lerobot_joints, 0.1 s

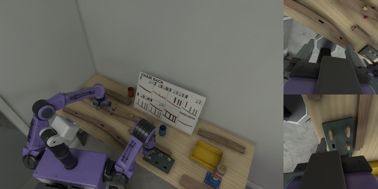R joints 158 19 -22 139 143 17 112, 310 -358 89, 0 1 -100, 92 -39 0, 30. L joints 146 -8 34 80 9 -81 61, 506 -2 293, 0 0 -100, 0 -100 0, 94. Torso joints 680. Base. Camera -237 -437 1381, 64 13 -76, 17 -99 -3
{"right_j1.pos": 157.8, "right_j2.pos": 19.3, "right_j3.pos": -21.8, "right_j4.pos": 139.3, "right_j5.pos": 143.4, "right_j6.pos": 17.2, "right_j7.pos": 112.4, "right_grip.pos": 32, "left_j1.pos": 146.2, "left_j2.pos": -7.8, "left_j3.pos": 34.3, "left_j4.pos": 79.8, "left_j5.pos": 9.4, "left_j6.pos": -80.9, "left_j7.pos": 61.2, "left_grip.pos": 100, "t1.pos": 679.7, "forward.pos": 0.0, "left.pos": 0.0, "turn_left.pos": 0.0}

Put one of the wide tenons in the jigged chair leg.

{"right_j1.pos": 156.7, "right_j2.pos": 19.2, "right_j3.pos": -21.5, "right_j4.pos": 139.1, "right_j5.pos": 143.5, "right_j6.pos": 16.3, "right_j7.pos": 112.9, "right_grip.pos": 32, "left_j1.pos": 146.2, "left_j2.pos": -7.8, "left_j3.pos": 34.3, "left_j4.pos": 79.8, "left_j5.pos": 9.4, "left_j6.pos": -80.9, "left_j7.pos": 61.2, "left_grip.pos": 100, "t1.pos": 679.7, "forward.pos": 0.0, "left.pos": 0.0, "turn_left.pos": 0.0}
